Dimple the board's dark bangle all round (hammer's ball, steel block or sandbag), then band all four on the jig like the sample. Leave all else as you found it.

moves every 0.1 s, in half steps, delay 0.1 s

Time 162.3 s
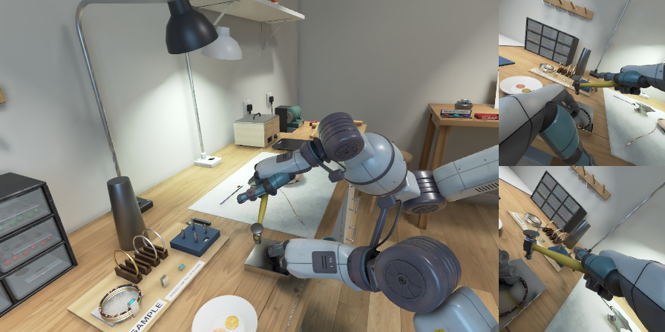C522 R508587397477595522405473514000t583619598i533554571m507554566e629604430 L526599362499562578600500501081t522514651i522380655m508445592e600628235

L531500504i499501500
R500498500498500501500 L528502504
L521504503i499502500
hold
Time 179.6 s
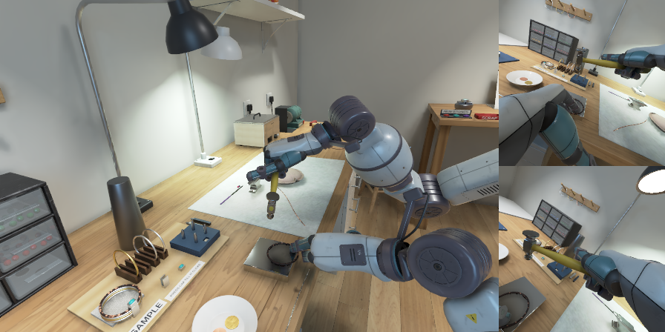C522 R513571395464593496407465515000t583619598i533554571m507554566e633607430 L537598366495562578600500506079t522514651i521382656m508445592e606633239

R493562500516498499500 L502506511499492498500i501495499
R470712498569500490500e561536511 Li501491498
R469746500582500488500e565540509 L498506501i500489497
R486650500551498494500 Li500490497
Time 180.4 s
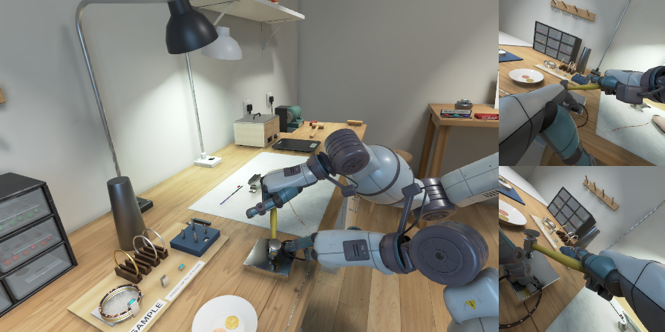C522 R509591394470594518405470497000t582619597i533554571m507554566e639611431 L537599368492563578599500510086t522513652i522369652m508445592e608635245

Li500502501
Li500503501
hold
hold
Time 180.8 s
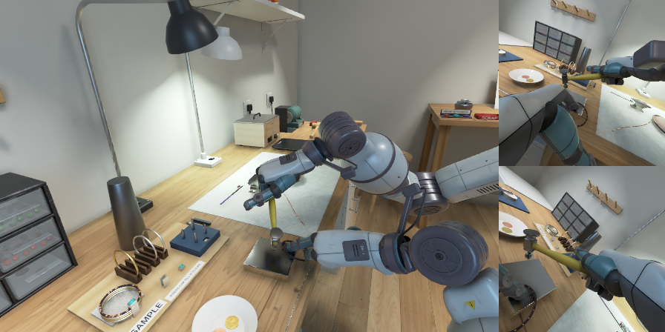C522 R509587392473595517404473494000t583619597i533554571m507554566e632605431 L537599368492563578599500510084t521513652i522373654m508445592e608635245

Li500498499
Li500497499
Li500496498
Li499495498
Li499495498
Li499494497
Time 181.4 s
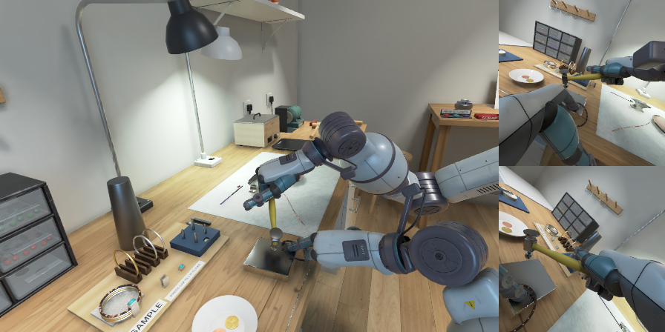C522 R509587392473595517404473494000t583619597i533554571m507554566e632605431 L537599368492563578599500510083t522513652i522374654m508445592e608635245

Li499493497
hold
hold
Li500493497
hold
hold
hold
hold
hold
hold
Li500494497
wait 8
Li499495497
hold
hold
hold
hold
hold
hold
R491484496499498498500 L491500496
R481470496499496498500 L484498493
R474458493 L475498490
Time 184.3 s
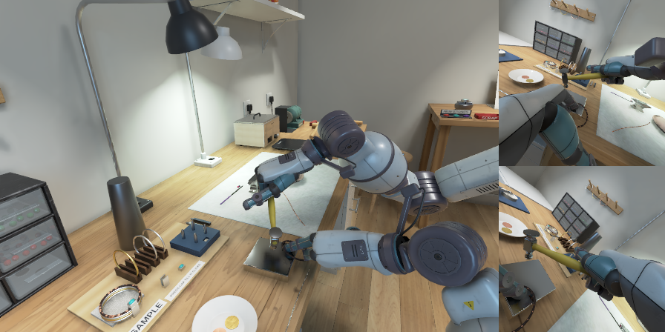C522 R508586392473595517404474494000t583619597i533554571m507554566e631605431 L537599368492563578600500510085t522513652i521371653m508445592e607635244

R477464493497496499500 L472500489
R485476495 L470500490i501498499
L472500489
L470498490e484488486
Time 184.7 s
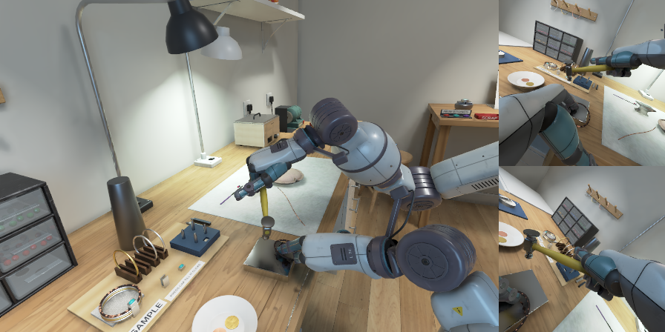C522 R504579391473595516404474491000t583619597i533554571m507554566e625600430 L532599366492563578600500510084t522513652i521372653m508445592e605633243

L469498489
R500498500 L466500488i499487495
R500500500500500500500 L469502489i499486495
L484500501500494500500i499486494
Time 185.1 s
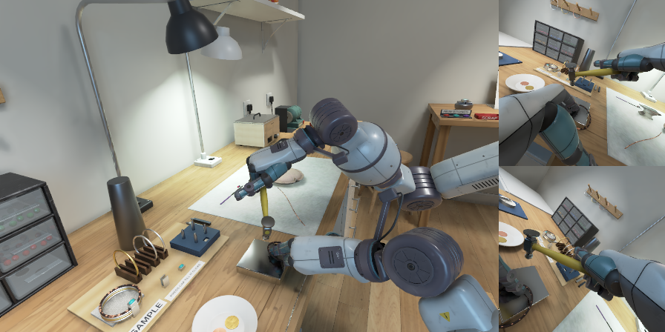C522 R504579391473595516404474491000t583619597i533554571m507554566e626600430 L526599364493563578600500510081t522514652i522378655m508445592e602631241

L500498514500490500500i499486494
L519496530500484500500i499489495
R500502500 L532496539500480500500
R500514500 L537498540501480502500i500497499
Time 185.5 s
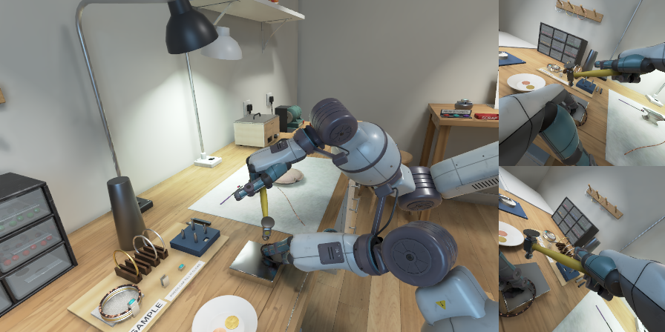C522 R504579391473595516404474491000t583619597i533554571m507554566e626600430 L525599366488563577599499515086t522514651i521369652m508445592e603633246

R500528500 L531502535500482500500i500502501e525522558
R500538500 L517504520
R500536500 L505502508500496500500i500503501
R502524499
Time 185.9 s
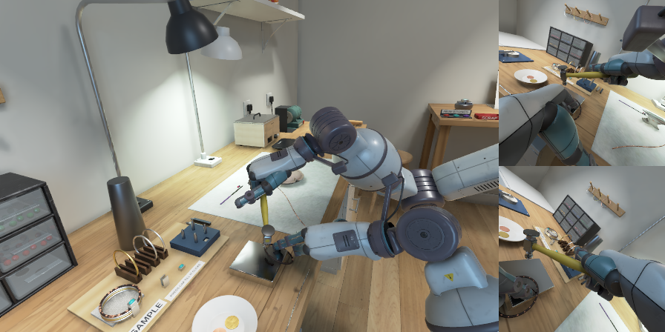C522 R503585391473595516404474491000t583619597i533554571m507554566e628602430 L531599373479562575596499527086t522513652i521369652m508445592e608637258

hold
hold
hold
hold
hold
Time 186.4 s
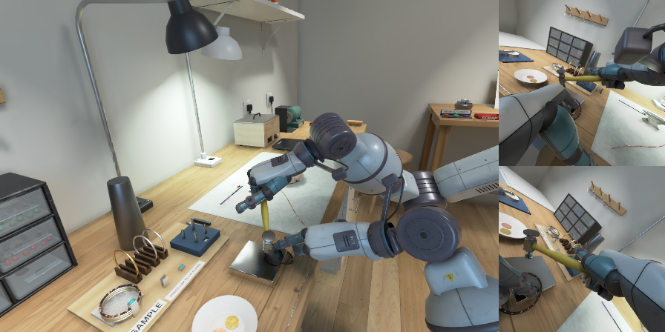C522 R504587391473595516404474491000t583619597i533554571m507554566e629604429 L531599373479562575596500527085t521513652i521370653m508445592e608637258

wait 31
R489492502498504501500
R479482504498506501500e479484497 L500498500
R468472506500510500500 L498488497
R464470506500514500500 L493478493
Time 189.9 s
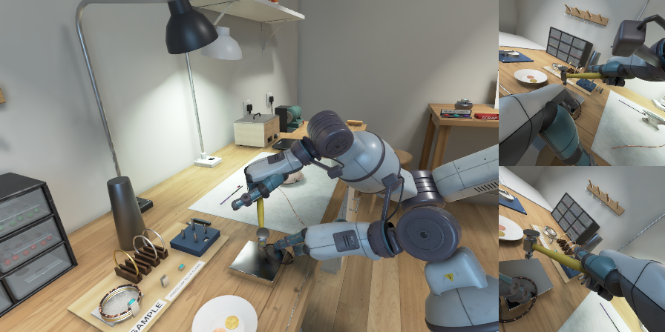C522 R502586391473595516404473493000t583619597i533554571m507554566e627603429 L531599373479562575596500527085t521513652i521370653m508445592e608637258

R467472504498512501500e467470492 L487476487
R476480503498510501500e477470505 L483482485
R487486506 L479492482
L478498481
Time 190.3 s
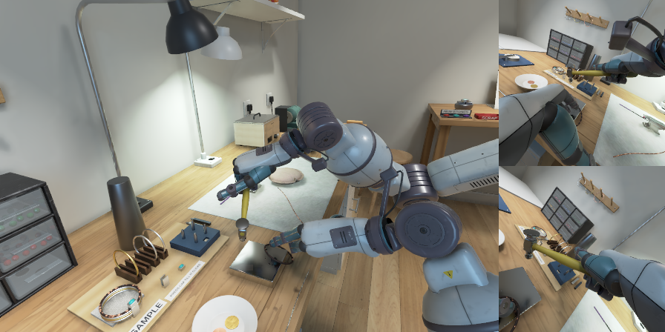C522 R495580392474595519404474502000t583619597i533554571m507554566e621597428 L528594370479562575596500527085t521513652i521370653m508445592e605636258

L483506485
L492510491
L498512497
L500512500
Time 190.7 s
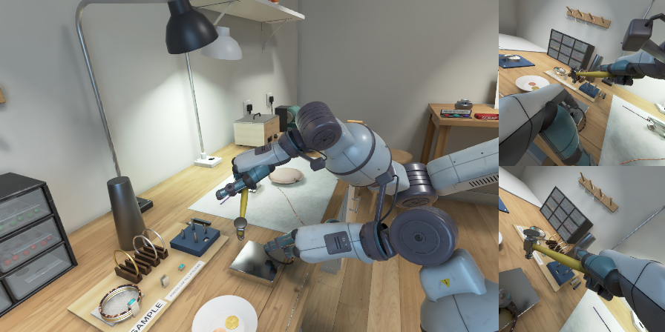C522 R495580393474595519404473502000t583619597i533554571m507554566e620596428 L525595368479562576596500527085t521513652i521370653m508445592e604636255

L500514500
L500514500
L496510498
L493506497
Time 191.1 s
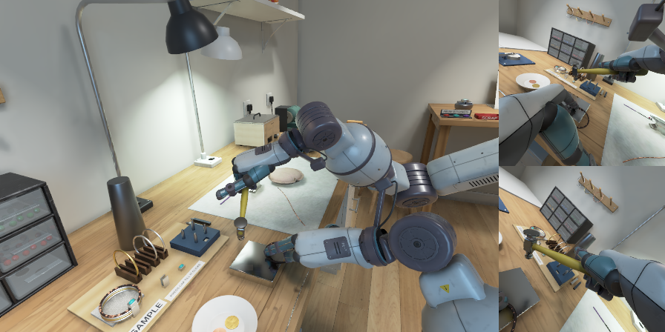C522 R495580393474595519404473502000t583619597i533554571m507554566e620596428 L525598368479562575596500527085t521513652i521370653m508445592e606636254

L494504499
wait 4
Li499501500
hold
hold
hold
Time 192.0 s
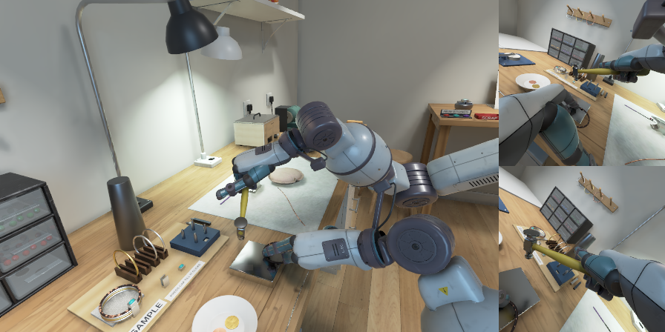C522 R495580393474595519404473502000t583619597i533554571m507554566e620596428 L524599367479562575596500527085t521513652i522370653m508445592e606636254

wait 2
Li499502500
Li499503500
Li499505501
Li498506502
Li498508502
Li499509502
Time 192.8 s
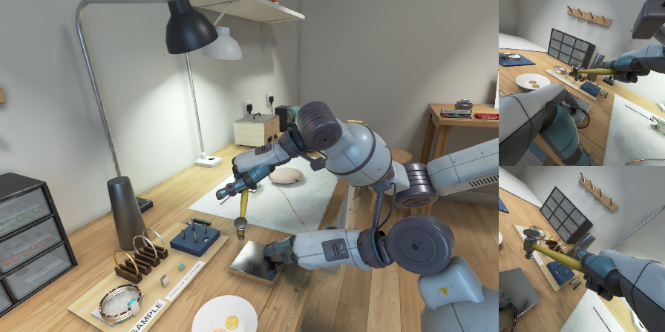C522 R495580393474595519404473502000t583619597i533554571m507554566e620596428 L524599367479562575596500527085t521513652i522372653m508445592e606636254

Li499510502
Li499508502
Li498508502
Li498507501
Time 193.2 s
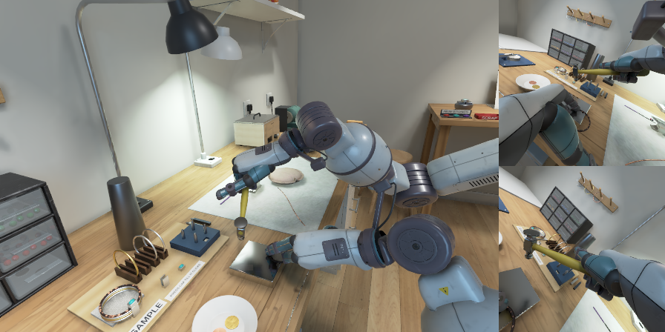C522 R495580393474595519404473502000t583619597i533554571m507554566e620596428 L524598367478562575596501527081t522513652i522378654m508445592e606636254

Li498507501
hold
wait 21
Li497505501
hold
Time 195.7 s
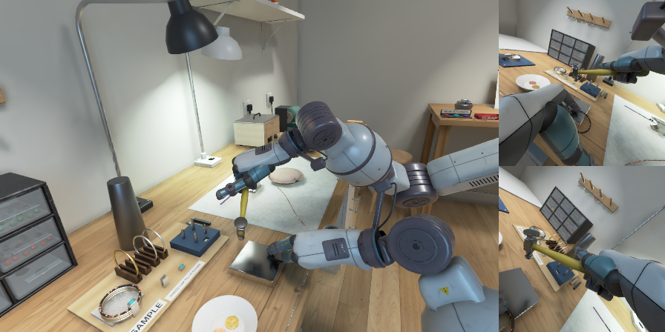C522 R495580393474595519404473502000t583619597i533554571m507554566e620596428 L524598367478562575596501527080t522514651i522382655m508445592e606636254

hold
Li498504500
Li498503500
Li498502500
Li498502500
Li498501500
hold
hold
Li498501500
hold
Li498500499
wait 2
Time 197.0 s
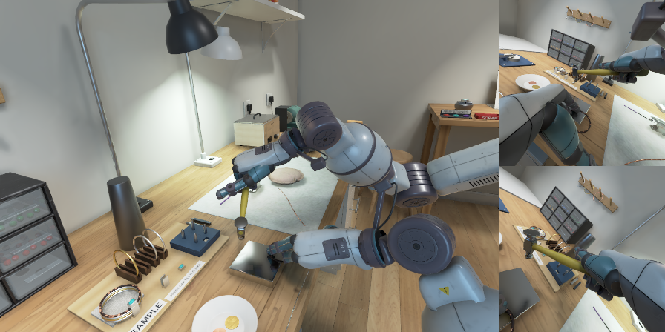C522 R495580393474595519404473502000t583619597i533554571m507554566e620596428 L524598367478562575596501527080t522514651i522381655m508445592e606636254

hold
Li498502501
Li498503501
hold
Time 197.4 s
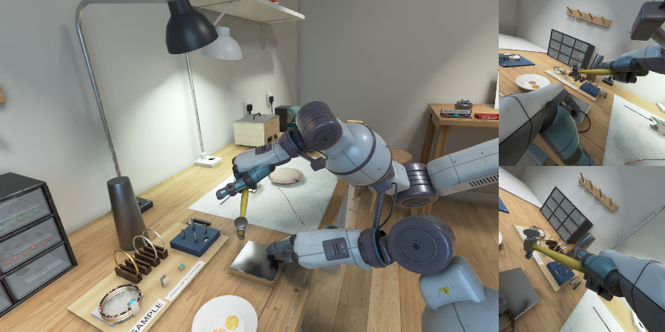C522 R495580393474595519404473502000t583619597i533554571m507554566e620596428 L524598367478562575596501527080t522514651i522380655m508445592e606636254

Li498502500
hold
Li498501500
hold
Li498500500
hold
Li498500499
Li498499499
hold
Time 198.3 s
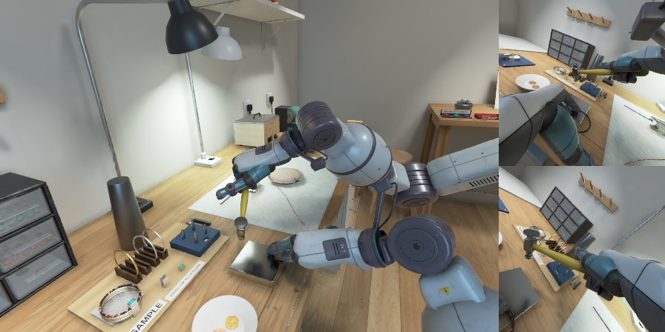C522 R495580393474595519404473502000t583619597i533554571m507554566e620596428 L524598367478562575596501527080t522514651i522380655m508445592e606636254

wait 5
Li499501500
hold
hold
L498504501
Li498501500
L496502500i498502500e492496498
L492504498
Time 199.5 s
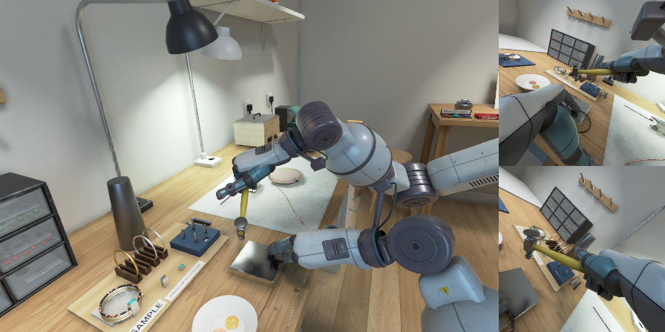C522 R495580393474595519404473502000t583619597i533554571m507554566e620596428 L524598367478562575596501527080t522514651i522381655m508445592e606636254

L488504496
L488504496i499501500
L487504499i499500500
L487504499
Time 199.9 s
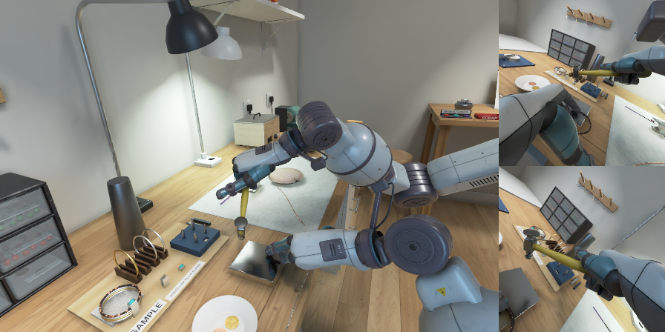C522 R495580393474595519404473502000t583619597i533554571m507554566e620596428 L523598367478562575596501527079t522514651i522384655m508445592e605635253

L486504497i499498500
L486504497i499499500
L488504496i499498500
L488504496i499498499
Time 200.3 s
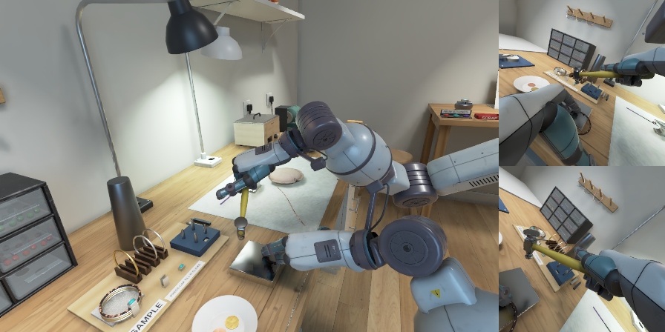C522 R495580393474595519404473502000t583619597i533554571m507554566e620596428 L520598366479562575596501527078t522514651i522384656m508445592e604635252

L488504496i498497499
L486504497i498496499
L488504496
L488504496
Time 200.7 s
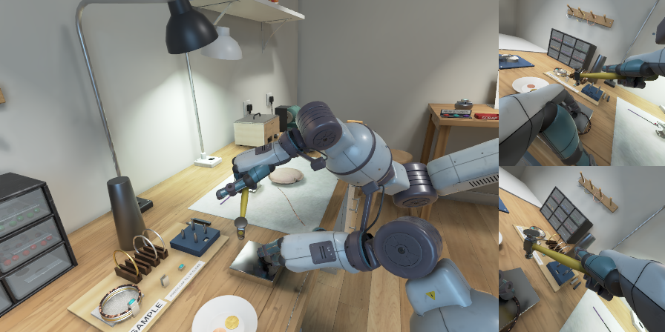C522 R495580393474595519404473502000t583619597i533554571m507554566e620596428 L518598365479562576596500527079t522514651i522383656m508445592e603634252

L488504496
L488504496i499498499
L488504496
L488504496
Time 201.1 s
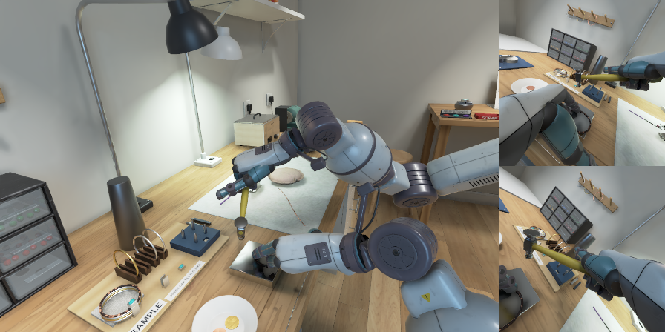C522 R495580393474595519404473502000t583619597i533554571m507554566e620596428 L515598364479562575596500527080t522514651i522381655m508445592e602634252

L489504497i498498499
hold
Li498499500
Li499500500
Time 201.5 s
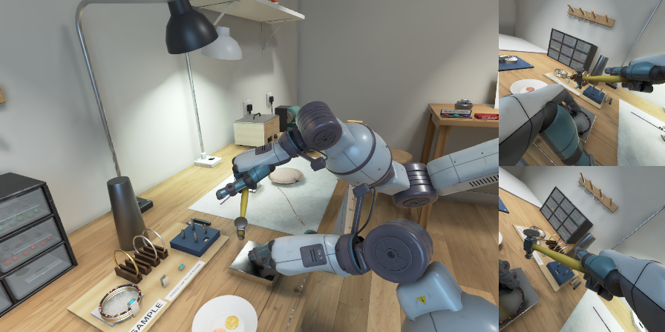C522 R495580393474595519404473502000t583619597i533554571m507554566e620596428 L514598364479562575596501527080t522514651i522381655m508445592e601633251

hold
hold
hold
Li498500500
Li498501500
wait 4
Li499501500
Li499502500
hold
hold
Li499503501
Li499504501
hold
Li499503500
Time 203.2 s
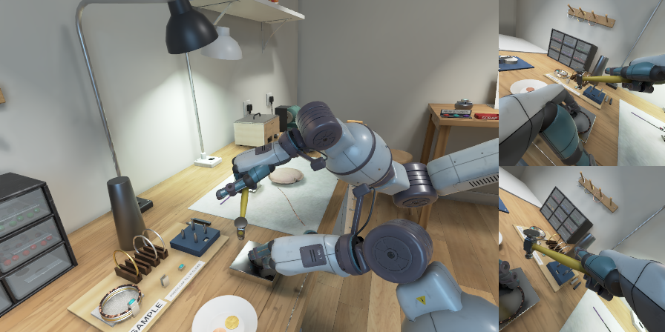C522 R495580393474595519404473502000t583619597i533554571m507554566e620596428 L513598364478562575596501527080t522514651i522382655m508445592e601633251

Li498502500
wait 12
L501500502
L501498502
L501492502
L504490502e488496503
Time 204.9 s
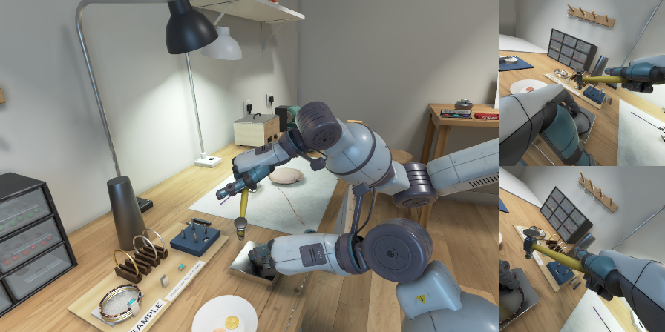C522 R495580393474595519404473502000t583619597i533554571m507554566e620596428 L513598364479562575596500527080t522514651i521382655m508445592e601633251

L513492509i500501500e495500508
R502500499 L526498515500498500500i501491498e506506513
R508512495499492498500 L534502521i501488498e516510518
R515526490499486498500 L537504522i501489498e517510520
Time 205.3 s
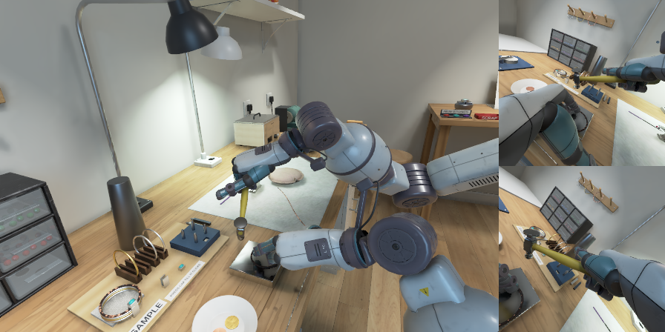C522 R495580392474595519404473501000t583619597i533554571m507554566e620596428 L517597366478562575596500528081t522514651i521379655m508445592e600634253

R519534488497482499500 L534502521500498500500e517510520
R519534488497482499500 L533504519e514510519
R513522494 L520502513e510506512
R505506497 L509502506e503502505
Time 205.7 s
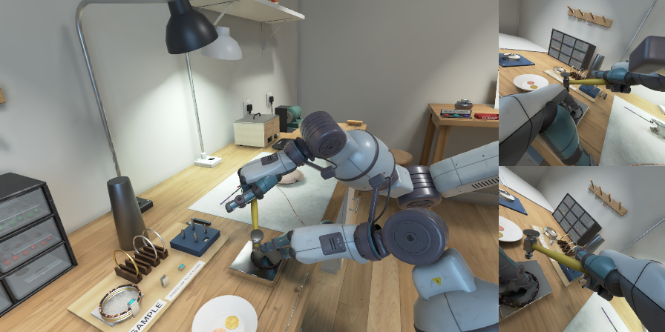C522 R498587390473595516404474490000t583619597i533554571m507554566e625599430 L523597370477562575596500529085t522513652i522371653m508445592e604636257

hold
hold
R500500500
hold
hold
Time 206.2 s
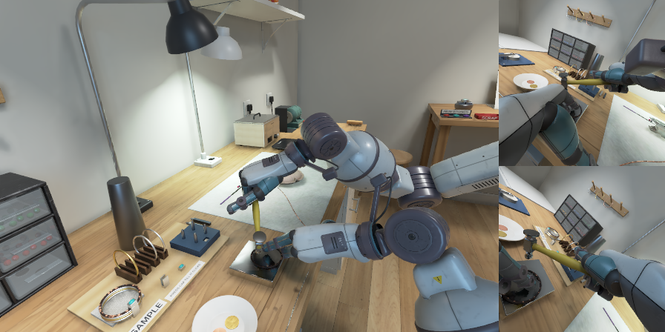C522 R499587390473595515404474490000t583619597i533554571m507554566e626600431 L524597370478562575596500529085t522513652i522371653m508445592e604636257

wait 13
R487476491497498499500 L491504489
R476458484 L483508477
R476460484 L477510472
R490484492 L479508473
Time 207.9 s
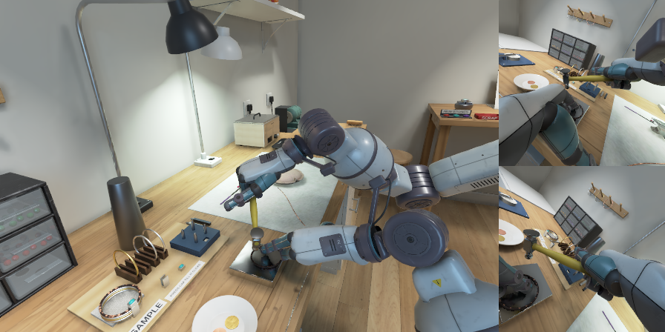C522 R496583388473595514404474489000t583619598i533554571m507554566e623598430 L522598368478562575596500529085t522513652i522371653m508445592e604636255

L480504484
L484502489i500499500
L482500490
L484500489i499499499
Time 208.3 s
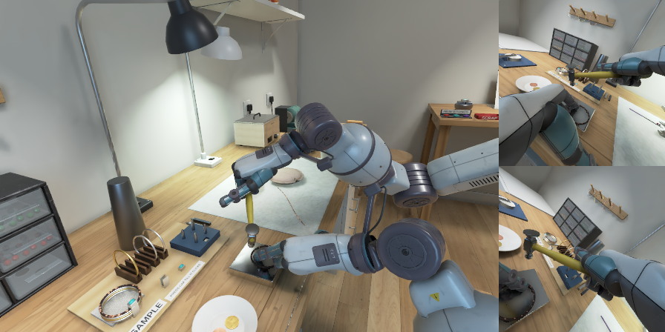C522 R495581387473595514404474489000t583619598i533554571m507554566e621596429 L519599365478562575596500528085t522513652i522371653m508445592e604635252

L485500491e489492490
L486500492
Li499495498
L498502504501500497500i499493497
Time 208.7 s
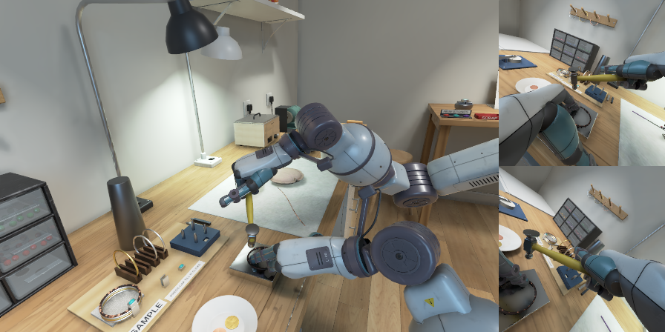C522 R495581387473595514404474489000t583619598i533554571m507554566e621596429 L515599362478562575596500528083t522513652i522375654m508445592e602634250

L514500519i499492497
R500504500 L527500532i499492497
R500524500 L536502539500500500500i499493497
R501542502 L532502536
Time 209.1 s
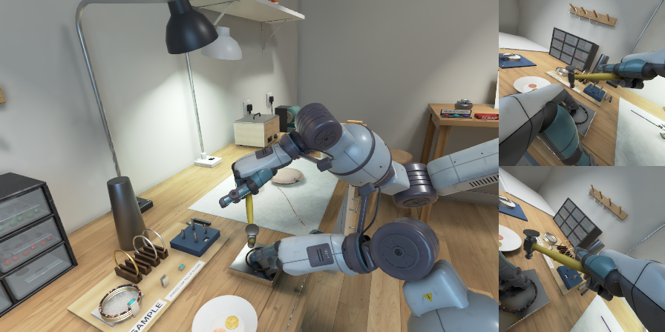C522 R495581387473595514404474489000t583619598i533554571m507554566e621596429 L517599365478562575596499529085t522513652i522371653m508445592e603635253

R500536500 L522502524e505504516
R500516500 L508502509
hold
hold
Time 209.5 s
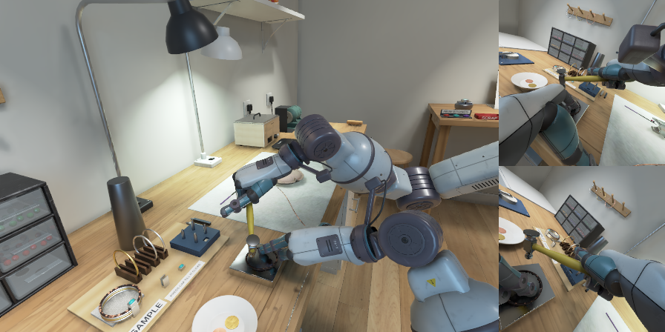C522 R495588388473595514404474489000t583619598i533554571m507554566e623599428 L522599370478562575596500529085t522513652i522370652m508445592e604636257

Li499497498
hold
hold
hold
Li499497498
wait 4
Li499497498
hold
Li498497498
hold
Li498496497
hold
Li499495497
Li499494497
hold
hold
Li499494496
